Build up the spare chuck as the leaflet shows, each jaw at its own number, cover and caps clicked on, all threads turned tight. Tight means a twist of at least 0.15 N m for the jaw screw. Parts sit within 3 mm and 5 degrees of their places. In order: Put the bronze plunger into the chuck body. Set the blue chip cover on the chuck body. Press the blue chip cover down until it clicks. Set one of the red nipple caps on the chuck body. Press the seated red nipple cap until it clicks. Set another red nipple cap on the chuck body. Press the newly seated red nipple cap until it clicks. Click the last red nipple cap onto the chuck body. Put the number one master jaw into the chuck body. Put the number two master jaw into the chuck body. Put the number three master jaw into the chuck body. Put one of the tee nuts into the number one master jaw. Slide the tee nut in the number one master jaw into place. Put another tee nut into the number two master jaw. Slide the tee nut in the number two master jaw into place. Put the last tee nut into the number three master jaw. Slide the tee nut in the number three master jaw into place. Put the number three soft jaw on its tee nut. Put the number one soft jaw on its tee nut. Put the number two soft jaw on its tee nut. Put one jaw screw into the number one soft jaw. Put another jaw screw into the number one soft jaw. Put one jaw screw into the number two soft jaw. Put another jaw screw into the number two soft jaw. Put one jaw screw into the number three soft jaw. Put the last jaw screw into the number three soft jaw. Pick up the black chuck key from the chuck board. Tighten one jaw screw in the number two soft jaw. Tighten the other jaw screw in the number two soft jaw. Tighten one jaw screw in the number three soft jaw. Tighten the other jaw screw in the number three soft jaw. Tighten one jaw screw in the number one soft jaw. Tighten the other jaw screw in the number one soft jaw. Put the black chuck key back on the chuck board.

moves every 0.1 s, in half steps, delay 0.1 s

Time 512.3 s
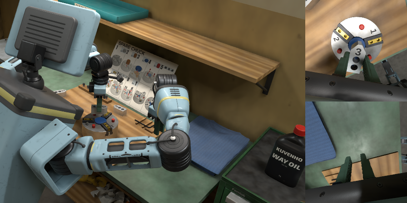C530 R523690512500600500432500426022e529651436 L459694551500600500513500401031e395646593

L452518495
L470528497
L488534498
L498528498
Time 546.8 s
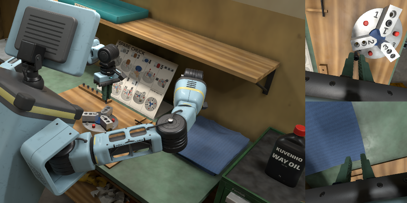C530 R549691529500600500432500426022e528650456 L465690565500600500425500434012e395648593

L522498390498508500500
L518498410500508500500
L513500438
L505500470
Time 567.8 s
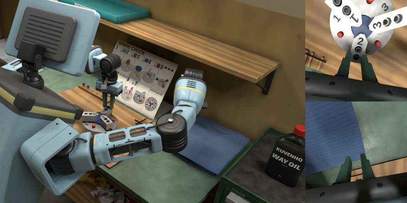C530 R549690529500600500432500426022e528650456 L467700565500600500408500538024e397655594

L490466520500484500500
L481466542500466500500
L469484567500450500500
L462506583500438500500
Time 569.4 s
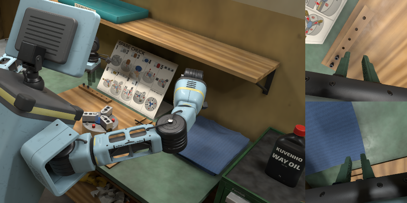C530 R549690529500600500432500426022e528651456 L437705630500600500479500402029e364658606

L469514569500446500500e492500500
L477510548500462500500e494498498
L488504526502480500500
hold
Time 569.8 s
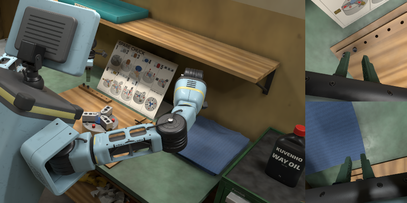C530 R549690529500600500432500426022e528650456 L431707643500600499516499401029e363659607

hold
hold
L500524498
L502546498
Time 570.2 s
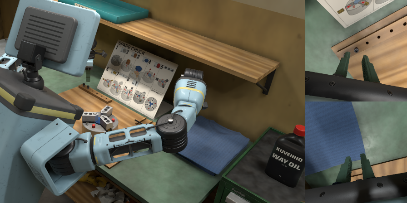C530 R549691529500600500432500426022e528650456 L431708643500600500517500401029e363659607

L502552500
L502540500
L500522500
hold
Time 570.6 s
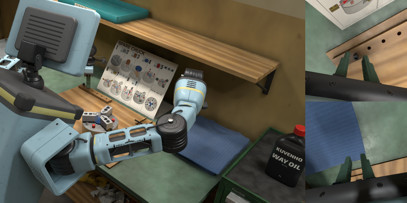C530 R549691529500600500432500426022e528650456 L431718643500600500517500401029e363664607

hold
L500500500500500500471
hold
hold
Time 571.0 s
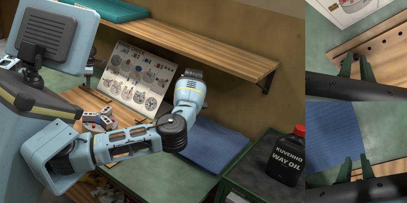C530 R549690529500600500432500426022e528650456 L431718643500600500517500401013e363665607

hold
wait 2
L500468500
L502438496
L507430468
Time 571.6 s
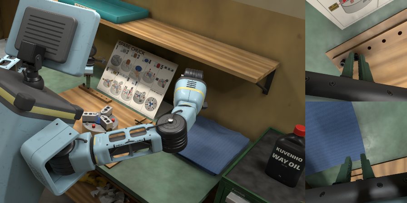C530 R549691529500600500432500426022e528650456 L431716643500600500517500401012e363664607

L513440436e488468498
L516456408500502500500e486472498
L522470388e490480498
L522482380498502500500e502486498
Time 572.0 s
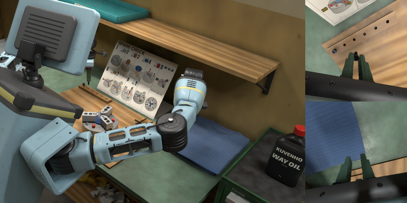C530 R549690529500600500432500426022e528650456 L434702631500600501516501401012e361657607

L524480380e510482496
L524482378498502500500
L524478376498502500500
L524482378
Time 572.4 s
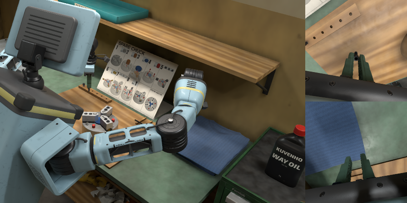C530 R549690529500600500432500426022e528650456 L439698605501600501515501401012e362653606

L524480378498502500500
L524480380e550474483
L524480380498502500500e558470477
L524482378e565470471
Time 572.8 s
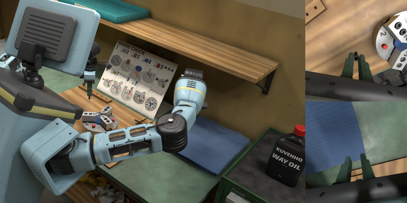C530 R549691529500600500432500426022e528650456 L444694578500600501514500401012e372649603

L522484384e563472469
L518486406
L513494434498502500500
L507498466
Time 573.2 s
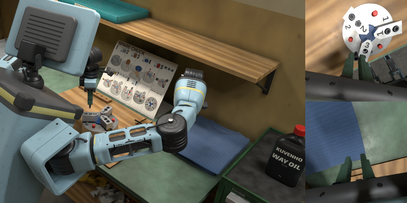C530 R550690529500600500432500426022e528650456 L449690554500600500513500401012e385643597

hold
L500500500
hold
hold
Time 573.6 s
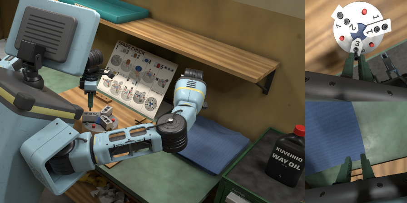C530 R549691529500600500432500426022e528650456 L450690549500600499512499401012e388643595

L502504502
L502508502
L502510500
L500510500
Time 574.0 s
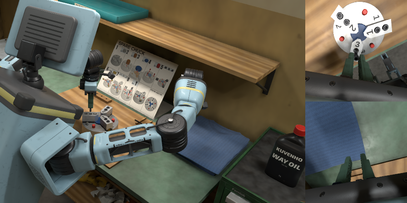C530 R549691529500600500432500426022e528650456 L450691550500600499512499401012e388643595

L500510500
L500510500
L500510500
L500510500
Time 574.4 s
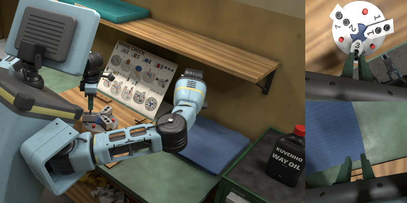C530 R549690529500600500432500426022e528650456 L450693550500600500512500401012e388644596

L500508500
L500508500
L500508500
hold
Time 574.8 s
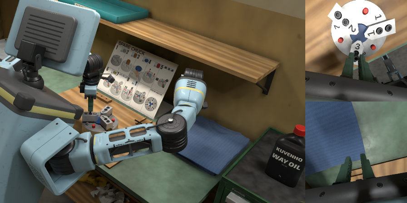C530 R549690529500600500432500426022e528650456 L450695550500600500512499401012e389645596

L500502500
L500502500
L500504500
L500504500
L500504500
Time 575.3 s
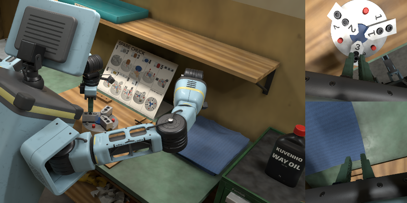C530 R549691529500600500432500426022e528650456 L450696550500600499512499401012e389646596

L500504500
L500506500
L500508500
L500510500
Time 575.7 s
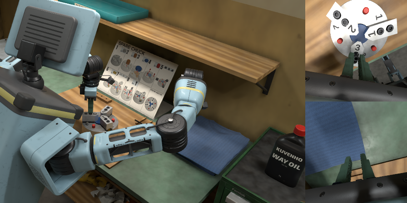C530 R549691529500600500432500426022e528650456 L450697550500600499512499401012e389647596

L500510500
L500508500
L500508500500500500512
hold
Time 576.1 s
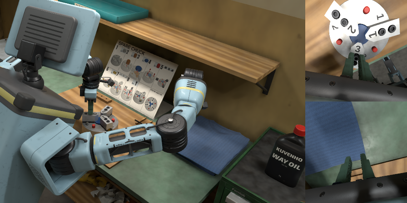C530 R549691529500600500432500426022e528650456 L450699550500600500512500401012e389648596

L500502500
hold
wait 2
L500488500
L498476504500500500505
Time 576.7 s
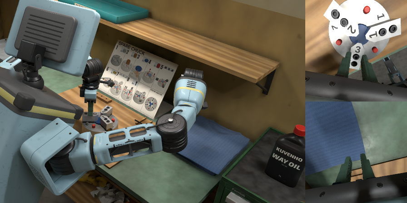C530 R549691529500600500432500426022e528650456 L450700550500600500512500401024e389648597

L492466526
L487466552
L480486582e444500523
L474508604500498500500e431512529
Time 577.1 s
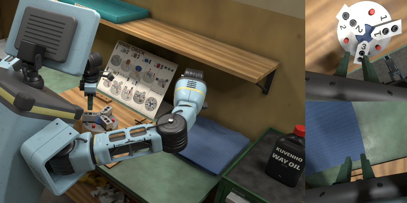C530 R549690529500600500432500426022e528650456 L449694555500600500512500401029e385646598

L470518613
L470518615
L470518615502498500500
L470518615
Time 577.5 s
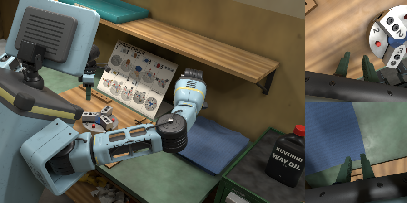C530 R549690529500600500432500426022e528650456 L442696579500600499513499401029e370651604

L472520613e454514509
L472518613500498500500
L470516615
L470518615502498500500
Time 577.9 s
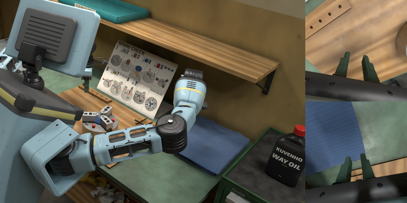C530 R549691529500600500432500426022e528651456 L436700604500600499514499401029e359655606

L470520613e486512504
L470520615e496508502
L472518615502498500500e504508502
L474522606e516512502
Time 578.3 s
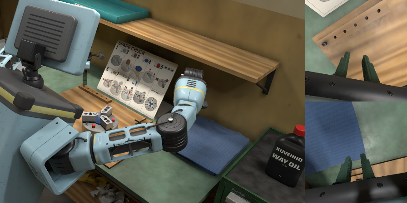C530 R549690529500600500432501426022e528650456 L429704629501600499515499401029e355658607

L480510586
L485510560
L495504532
hold
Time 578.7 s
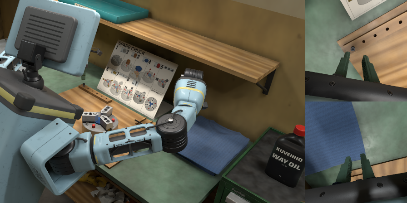C530 R549691529500600500432500426022e528650456 L424707648500600499516499401029e359660607

hold
hold
L500524500
L502548500
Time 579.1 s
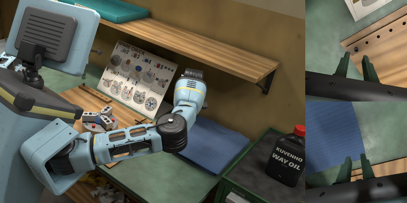C530 R549690529500600500432500426022e528650456 L424707649500600500516500401029e359660607

L502552498
L502540498
L500524500500498500500
L500508500
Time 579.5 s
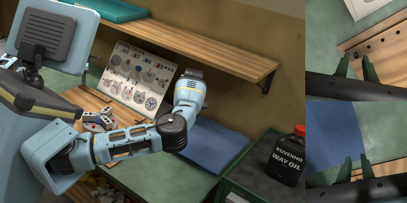C530 R549691529500600500432500426022e528650456 L424717649500600500516500401029e359665608

hold
L500500500500500500471
L500500500
hold
